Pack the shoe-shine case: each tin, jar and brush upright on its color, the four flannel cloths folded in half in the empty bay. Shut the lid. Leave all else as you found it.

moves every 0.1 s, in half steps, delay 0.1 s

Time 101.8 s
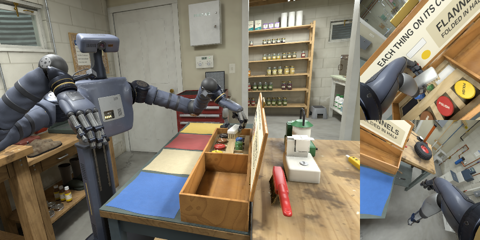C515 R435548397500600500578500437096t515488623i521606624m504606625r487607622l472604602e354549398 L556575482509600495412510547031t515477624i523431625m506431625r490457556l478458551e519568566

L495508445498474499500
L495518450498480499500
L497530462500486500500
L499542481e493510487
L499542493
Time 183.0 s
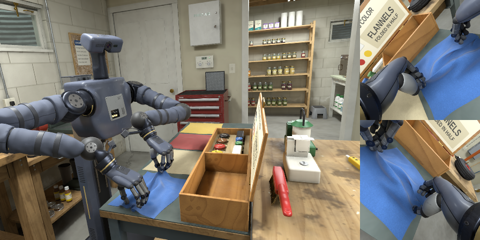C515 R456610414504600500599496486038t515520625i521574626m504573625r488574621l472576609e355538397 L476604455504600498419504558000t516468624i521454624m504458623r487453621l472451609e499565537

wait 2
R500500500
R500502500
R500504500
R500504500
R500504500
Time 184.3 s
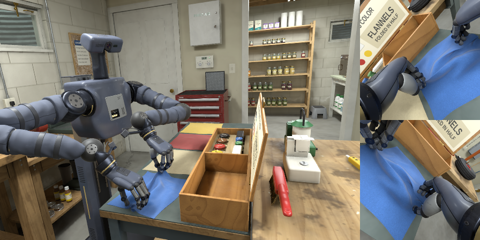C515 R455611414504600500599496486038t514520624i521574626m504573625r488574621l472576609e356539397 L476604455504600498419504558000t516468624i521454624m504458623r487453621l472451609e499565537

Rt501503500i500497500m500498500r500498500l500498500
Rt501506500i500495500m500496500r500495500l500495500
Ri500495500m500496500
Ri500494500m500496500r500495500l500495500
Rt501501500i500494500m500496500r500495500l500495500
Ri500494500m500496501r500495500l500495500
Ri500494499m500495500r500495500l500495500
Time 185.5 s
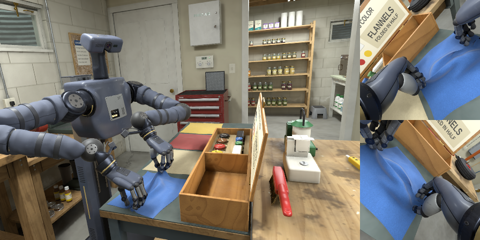C515 R456611414504600500599496486024t514520625i521558625m504561626r488559622l472561609e356539397 L476604455504600498419504558000t516468624i521454624m504458623r487453621l472451609e499565537

Ri500494500m500494500r500495500l501494500
Ri500493499m500493499r500495500l500494500
Ri500493499m500498499r500495500l500495500
Rt501511499i499496499m500496498r500494500l500495500
Rt502525494i499491496m500493496
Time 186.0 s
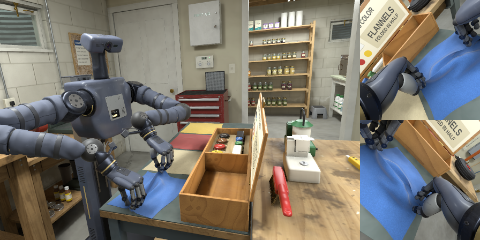C515 R456611414505600499599495486018t514520625i521549625m504556626r488551622l472551609e356539397 L476604455504600498419504558000t516468624i521454624m504458623r487453621l472451609e499565537

Rt504538488i498486493m500489495
Rt505538485i498484492m501489495
R500506500t504532486
R500506500t504531486i497481491m500494499
Rt504532485m500493498
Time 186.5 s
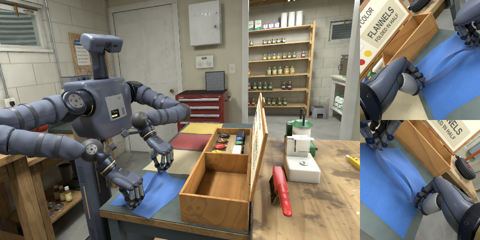C515 R455611414504600500599496486000t515533623i521548625m505547622r488548622l472549609e356539397 L476604455504600498419504558000t516468624i521454624m504458623r487453621l472451609e499565537

Rt504533485i497481490
Rt505534485m501493497
hold
R501508498
hold
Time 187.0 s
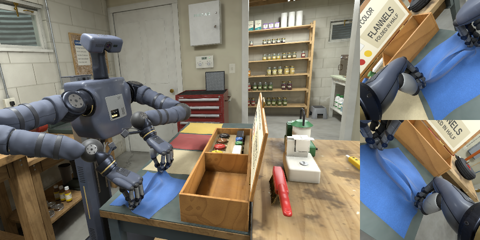C515 R455611414505600500599495486000t515534624i522548625m507545623r488547622l472549609e356539397 L476604455504600498419504558000t516468624i521454624m504458623r487453621l472451609e499565537

R501506498
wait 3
R501504498
hold
hold
R500506500
R500504500
R501500498 L500498500
R501494498 L500494500
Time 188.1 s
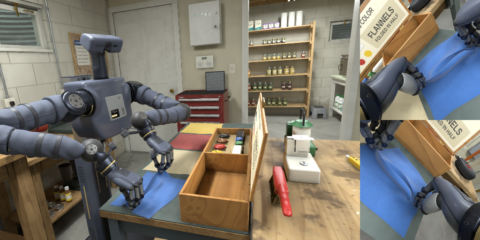C515 R455611414504600500599496486000t515534624i522548625m507545623r488547622l472549609e356539397 L476604455504600498419504558000t516468624i521454624m504458623r487453621l472451609e499565537

R500486500 L500490500e504486497
R502478501 L500488500e506476497
R502470501 L500486500e508474498
R500468500 L500486500e506478497
R499468502 L500484500e504484497
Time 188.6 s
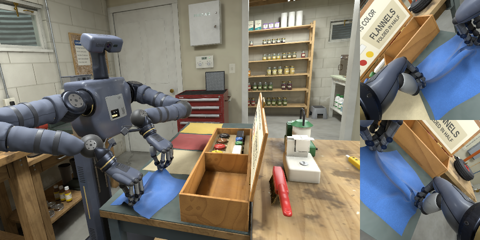C515 R456606414504600500599496486000t515534624i522548625m507546624r488547622l472549609e354536397 L476601455504600498419504558000t516468624i521454624m504458623r487453621l472451609e501560536

R500470500 L500484500e504486500
R500474500 L499486502e504482497
R499480502 L499490502e505478498
R500484500 L500494500e505476498
R500490500 L500496500e504482500
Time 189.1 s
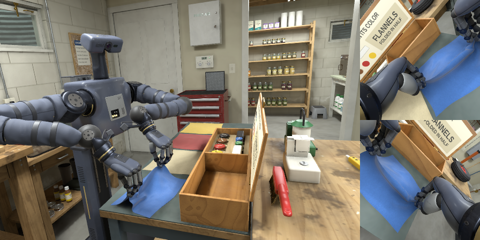C515 R455599414504600500599496486000t515534624i522548625m507546624r488547622l472549609e353533398 L476598455504600498419504558000t516468624i521454624m504458623r487453621l472451609e502554536

R500496500
L502498501
Rt504534484
hold
Rm498492496
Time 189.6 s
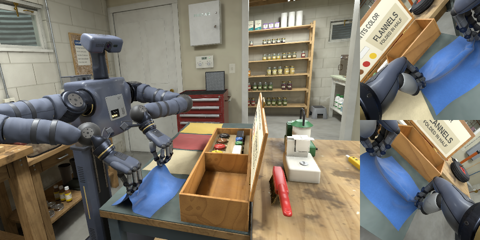C515 R456598414504600500599496486000t515534624i522548625m507546624r488547622l472549609e353533398 L476597455504600498419504558000t516468624i521454624m504458623r487453621l472451609e502553536

hold
R500494500 L499494502
R502486501m501492496 L497488501
R502474501 L497476501
R503466499t505528486 L497466501e505468498
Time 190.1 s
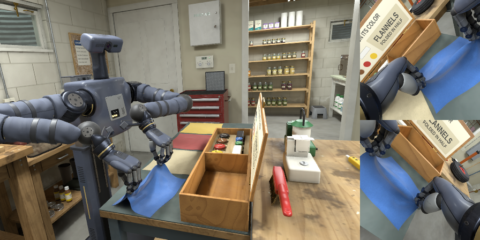C515 R456596414504600500599496486000t514540622i521544623m503546624r488547622l472549609e353533398 L476596455504600498419504558000t516468624i521454624m504458623r487453621l472451609e502553536

R503456499498500499500 L496458503501502498500e506448497
R504448500 L496452503e505440496
R510446498 L502448501500502500500e506434501
R515448497498500499500 L509448500500502500500e503434506
R524452497 L518450501499500497500e505438512
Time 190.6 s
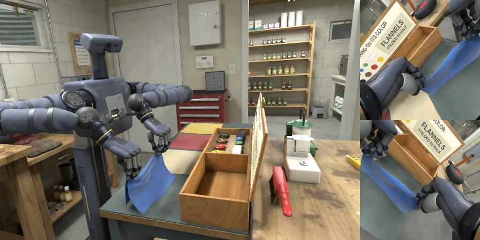C515 R457584413505600499599495486000t514540622i521546624m505547625r488547622l472549609e352532398 L475584455504600498420505559000t516468624i521454624m504458623r487453621l472451609e503539535

R530454498498500499500 L525454500e504450514
R538460497499500497500 L535460498499500497500e505464516
R543466496497500496500 L539464498500500496500
R545470497497498496500 L542468498498498495500
R548472496497498496500 L542472498
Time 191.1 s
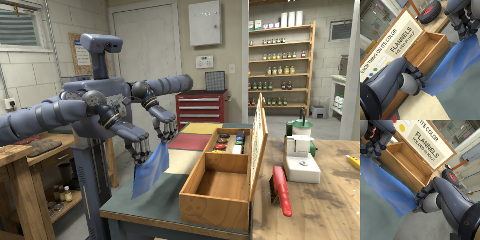C515 R467571412507600497599492486000t514540622i521546624m505547625r488547622l472549609e367547394 L484571455508600498420508559000t516468624i521454624m504458623r487453621l472451609e505526539

R548474496497500496500 L541474499499500497500
R548474499498500495500 L541474499497500496500
R548472499 L540474497497498496500
R548472496499498497500 L540474497498498495500
R543476496497498496500 L535478498
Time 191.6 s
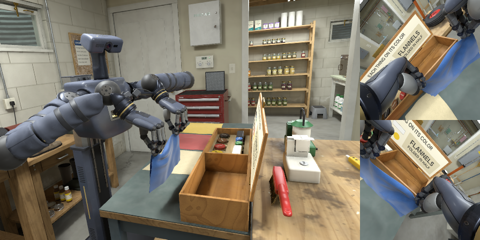C515 R479565411510599496599489487000t514540622i521546624m505547625r488547622l472549609e382554393 L495565454511599496419511558000t516468624i521454624m504458623r487453621l472451609e506524543

R536480497497500496500 L530482498499500497500
R526484498499500497500 L523484499
R516490500499500497500 L515488501
R509494500499500497500 L506494501
hold
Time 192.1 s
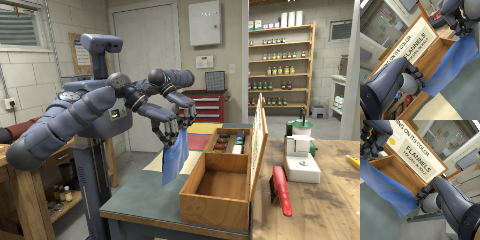C515 R488560410513599495598487488000t514540622i521546624m505547625r488547622l472549609e393556393 L503560454513599496419513558000t516468624i521454624m504458623r487453621l472451609e507523545

R500500500 L500500500
hold
hold
hold
hold
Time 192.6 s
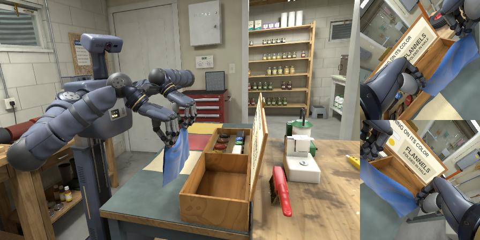C515 R489560410513599495598486488000t514540622i521546624m505547625r488547622l472549609e393556393 L503560453513599496419513558000t516468624i521454624m504458623r487453621l472451609e507523545

hold
hold
hold
hold
hold
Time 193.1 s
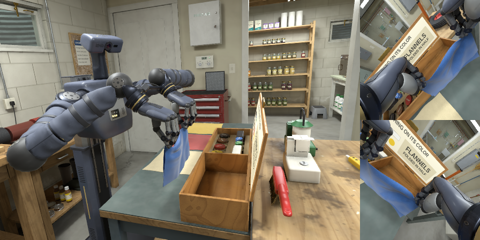C515 R489560410513599496598486488000t514540622i521546624m505547625r488547622l472549609e393556393 L503560454513599496419513558000t516468624i521454624m504458623r487453621l472451609e507523545

hold
R503496499 L504496497
R508494498 L509494496499500497500
R516490495499500497500 L516490495
R523486492 L522486493499498497500
R530486491499500497500 L530484491499498497500e497486501
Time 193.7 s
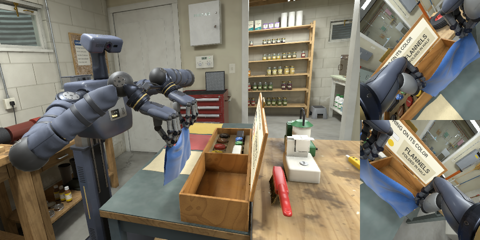C515 R491558409514599495598485488000t514540622i521546624m505547625r488547622l472549609e396555394 L506558453514599495419514557000t516468624i521454624m504458623r487453621l472451609e507522545

R533486488497500496500 L533486488498500495500
R535488489497500496500 L538490489
R538494489499500497500 L538494489499500497500
R539498487500500496500 L538498489497500496500
R538500489498500495500 L539502487
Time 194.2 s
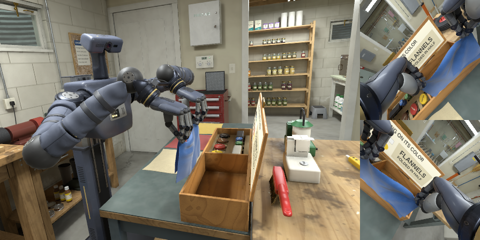C515 R501555406517598495598483488000t514540622i521546624m505547625r488547622l472549609e405555395 L515555449518598495420518557000t516468624i521454624m504458623r487453621l472451609e506521545

R536506488 L538506489499500497500
R535512489499500497500 L533510488499500497500
R530522491499500497500 L527520492499500497500
R522530493 L519530494499500497500
R509538496 L508538498e504516502
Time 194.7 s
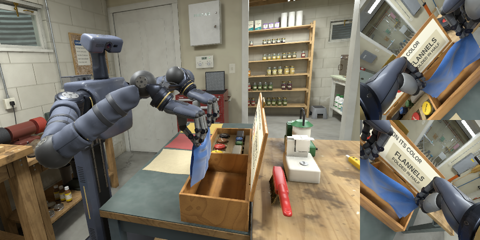C515 R510559403519598494597480488000t514540622i521546624m505547625r488547622l472549609e409557397 L524559446520598494420520557000t516468624i521454624m504458623r487453621l472451609e507525544

R502540501 L497540501e504516502
R496540503 L492538502e504518505
R492538502 L491540504e504520505
R489538503 L488540505e504520502
R488538505 L483538507e503514504
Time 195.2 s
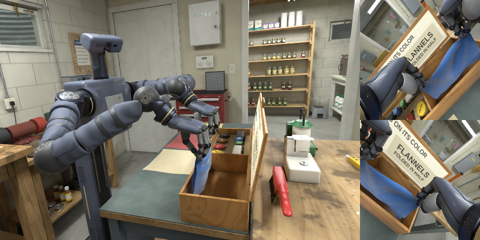C515 R510570403519598494597480488000t514540622i521546624m505547625r488547622l472549609e405562397 L524570446520598494420520557000t516468624i521454624m504458623r487453621l472451609e508530544

R486532504 L483532507e503516504
R486524504 L486524506e502516501
R491516504 L489518503e501506503
R494512503 L492512502e500504500
R497506501
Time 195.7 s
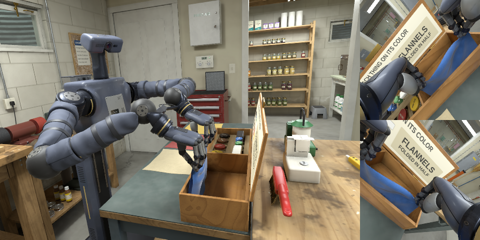C515 R507577404520598494597480488000t514540622i521546624m505547625r488547622l472549609e401565397 L520577448520598494420520557000t516468624i521454624m504458623r487453621l472451609e508533545

hold
hold
R499500502
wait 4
R503502499 L502502501
R505504498 L504506500
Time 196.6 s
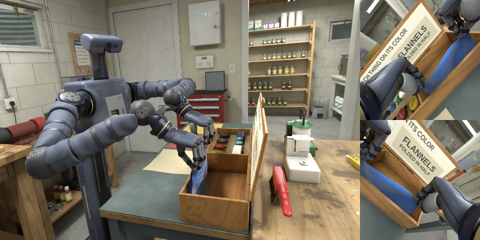C515 R507578404519598494597480488000t514540622i521546624m505547625r488547622l472549609e400564397 L520577448520598494420520557000t516468624i521454624m504458623r487453621l472451609e508533545

R507508499 L507510499
R510512498498500499500 L508512498
R508518498 L506516497
R503522499 L503518499
R497524501 L497518501
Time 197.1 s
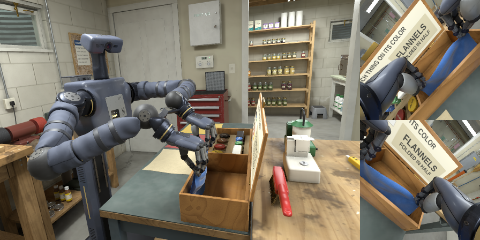C515 R509581404520598493597480488000t514540622i521546624m505547625r488547622l472549609e401566398 L521580447520598494420520557000t516468624i521454624m504458623r487453621l472451609e508535544

R494524503 L494514503
R491522504 L491514504
R491522504 L493514505499500502500
R498522499 L500516500
R508518498 L509516496
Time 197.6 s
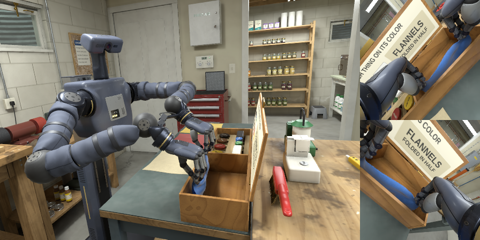C515 R507588404520598493597479488000t514540622i521546624m505547625r488547622l472549609e398568398 L520585448520598493420520557000t516468624i521454624m504458623r487453621l472451609e508538545

R513514498 L516516495
R514512496 L521514495
R514510496 L522512493
R514508496 L520512493e498500492
R514512494 L519512494
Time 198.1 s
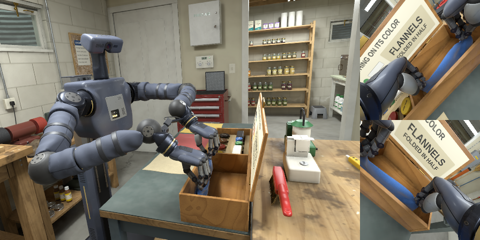C515 R511592403520598493597480488000t514540622i521546624m505547625r488547622l472549609e401570399 L525589446519598493420520557000t516468624i521454624m504458623r487453621l472451609e508540544

R516514495 L521512495
R516512495 L519514494
R515512497 L519516494
R514514496 L519516494
R514514494 L517516493
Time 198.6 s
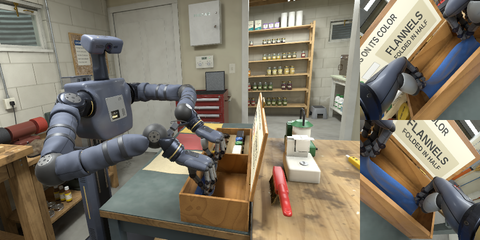C515 R515595402520598493597480488000t514540622i521546624m505547625r488547622l472549609e405572400 L530593444519598493420520557000t516468624i521454624m504458623r487453621l472451609e507542542

R516516495 L517516493
R516516495 L517516493
R514516496 L518518496
R514516496e508498506 L515518497
R514516496e509494505 L514518496
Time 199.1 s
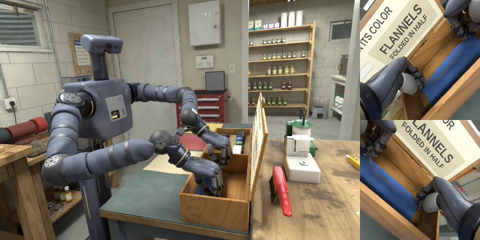C515 R519600400520598493597480488000t514540622i521546624m505547625r488547622l472549609e408572402 L535598443519598494420520557000t516468624i521454624m504458623r487453621l472451609e506545541

R514518496e508494502 L514518494
R511516497 L514520496
R510512498 L513514498
R508506498 L508508498
R504502497 L505506498
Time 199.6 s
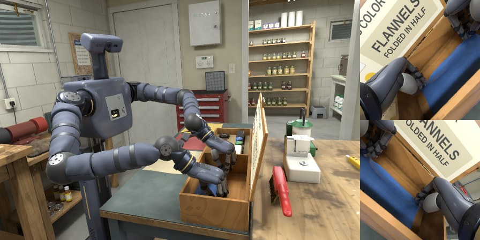C515 R523604399520598493597480488000t514540622i521546624m505547625r488547622l472549609e410572403 L539603441519598493420520557000t516468624i521454624m504458623r487453621l472451609e505547539

R500502500
R500502500
hold
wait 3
L499498502
hold
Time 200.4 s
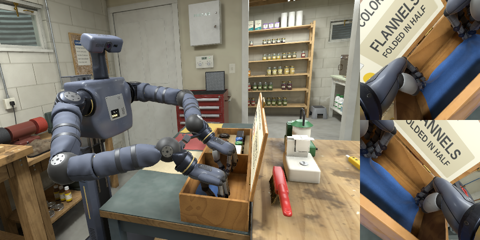C515 R523604399520598493597479488000t514540622i521546624m505547625r488547622l472549609e411572403 L539603441520598493420520557000t516468624i521454624m504458623r487453621l472451609e505548539

hold
hold
R500500500t504525488i498486493m500493496r500502500l500502500 L502502501t503472488i498514493m500502499r500498500l500499500
R503502499t502510496i499500499m499504499r499508500l499507501 L503504499t501485495i500500499m500491502r500492501l499493501
R504504500t501492501i501515501m499516500r499518500l499517500 L504506500t499500500i500486502m499480503r499480502l499482501
R506506501t501485502i501519501m500521502r500515500l500518500 L505506498t499506501i500482502m500478502r500485500l500482500
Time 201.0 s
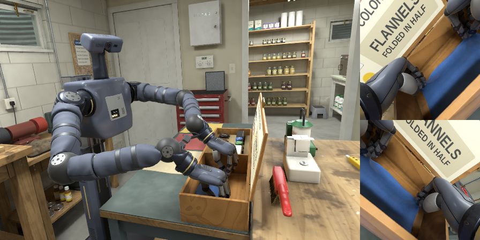C515 R523605399520598493597480488000t515542622i521549625m503550625r487552622l472553610e411572403 L539604441520598493420520557000t516466623i521452625m504453624r487449622l471447610e505548539

R507508499t501482503m501517500r501508499l501514499e504494497 L505508498t499511502i499480500m501483500l501487499
R505506498t500490502i499510501m501508500r501506500e503488495 L504508497501502498500t500508501i500488499m501491500r501495499
R504504497i499504500m500501499e502490496 L504506497i500495499r500496500
Rm500499500e501494498 L503502499l501499500
hold
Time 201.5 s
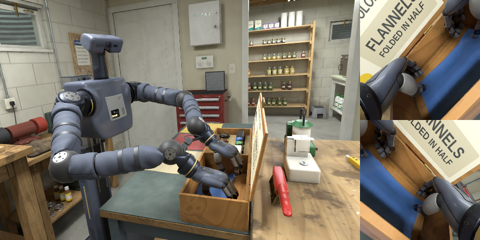C515 R525606398520598493597479488027t515526625i521567626m504568625r488567622l472570609e412570403 L541606441520598494421520558027t515474624i521432625m504432625r487433622l472431609e504549538

hold
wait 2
R503494499 L502492501
R505486498 L503486499
R508476498503500499500 L505476498499498502500
R511466497 L506468497
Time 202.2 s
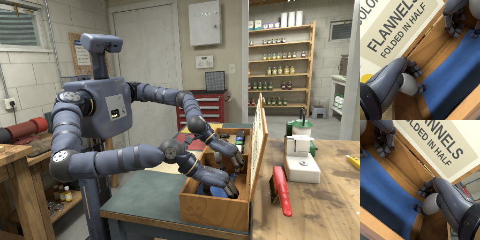C515 R526604398520598493597479488027t515526625i521568625m504568625r488568622l472570609e413569403 L541604441520598494421520558027t515474624i521432625m504432625r487432622l473430609e504548538

R514456494 L508460498
R514452496 L508452498
R511448497499500502500 L508448498499500502500e503468499
R508446498501502503500 L505448498501500503500
R508452498 L505452498
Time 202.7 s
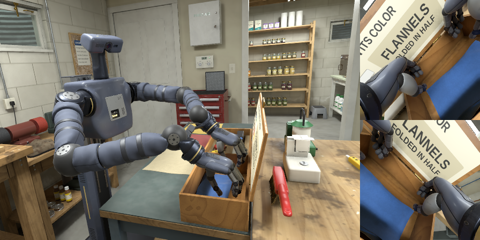C515 R529592397519598494597480488027t515526625i521568625m504568625r488568622l472570609e418564402 L544592440519598493420519557027t515474624i521432625m504432625r487432622l473430609e505541538

R506460497 L505460498
R505472498 L504472500
R503482499 L503482499
R502492501499500502500 L502492501
R500496500 L500496500
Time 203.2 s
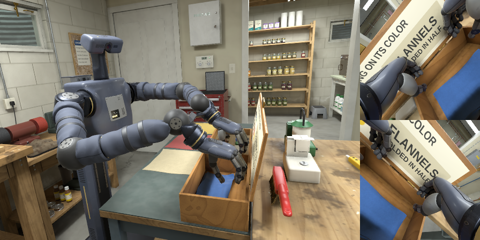C515 R530584396519598495597481487027t515526625i521568625m504568625r488568622l472570609e420561402 L545584440518598494420519557027t515474624i521432625m504432625r487432622l473430609e505538537

hold
L500500500
L500500500
R500490500e499490502 L500490500e500486500
R500474500e499474502 L499474502e500470500
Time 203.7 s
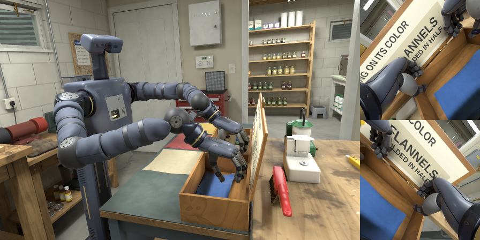C515 R530583396518598494597481487027t515526625i521568625m504568625r488568622l472570609e421559402 L545582439518598494420519557027t515474624i521432625m504432625r487432622l473430609e505536537

R499460502e500460500 L499460502e500460500
R497456501e500458500 L499456502e500458500
R500460500e500460500 L500460500e500460500
R500474500e500472500 L500474500e500472500
hold
